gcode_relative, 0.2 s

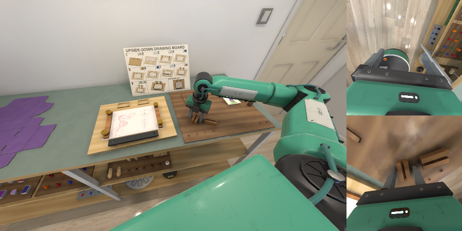R 472 -311 33, 0 0 -100, -78 -63 0, 46. L 200 602 44, 0 -1 -100, 98 -19 0, 110. Base. Head -23 46. Camera 126 -31 488, 64 -27 -72, -39 -92 0

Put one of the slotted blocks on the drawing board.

T1 G91 G1 X0.3 Y-0.5 Z0.0 A0.0 B0.0 C0.0 S6.1
